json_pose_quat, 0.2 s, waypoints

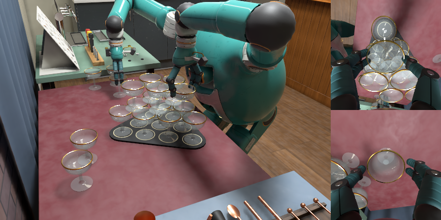R 354 -320 813, 1 0 -100, 35 94 0, 91, tips 0 -55 145, 12 53 146, -12 53 146. L 307 110 912, 0 -2 -100, 99 13 -1, 71, tips 0 45 145, 12 -43 146, -12 -43 147. Base. Camera 803 760 1290, -48 -73 -49, -84 54 1
{"right": {"position": [0.354, -0.320, 0.813], "rotation": [0.003, 0.178, 0.984, 0.002], "gripper": 0.091, "thumb": [0.000, -0.055, 0.145], "index": [0.012, 0.053, 0.146], "middle": [-0.012, 0.053, 0.146]}, "left": {"position": [0.307, 0.110, 0.912], "rotation": [0.005, 0.661, 0.750, -0.009], "gripper": 0.071, "thumb": [0.000, 0.045, 0.145], "index": [0.012, -0.043, 0.146], "middle": [-0.012, -0.043, 0.147]}, "base": [0.000, 0.000, 0.000]}

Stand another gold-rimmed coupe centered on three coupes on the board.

{"right": {"position": [0.354, -0.320, 0.812], "gripper": 0.064, "thumb": [0.000, -0.039, 0.145], "index": [0.012, 0.041, 0.146], "middle": [-0.012, 0.041, 0.146]}, "left": {"position": [0.307, 0.110, 0.911], "gripper": 0.058}}
